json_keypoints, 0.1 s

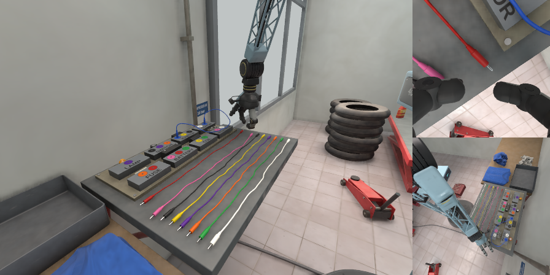R 623 -413 40, 8 -11 -99, 63 -76 13, 30, tips 0 -30 158, 30 124 158, 0 23 160, -30 125 157. Base. Camera 416 526 378, 39 -84 -39, -91 -40 -5
{"arm": {"points": [613.1, -399.8, 158.7, 607.2, -393.5, 36.4, 639.0, -431.7, 43.2], "thumb": [0.0, -30.0, 157.9], "index": [30.3, 123.7, 157.9], "middle": [0.0, 23.4, 159.7], "ring": [-30.3, 124.5, 157.2]}, "base": [0.0, 0.0, 0.000]}

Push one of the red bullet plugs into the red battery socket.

{"arm": {"points": [622.8, -392.1, 148.5, 619.4, -388.8, 26.8, 646.2, -421.0, 32.5], "thumb": [0.0, -24.0, 155.8], "index": [30.3, 122.7, 158.9], "middle": [0.0, 16.5, 156.7], "ring": [-30.3, 122.5, 159.2]}}
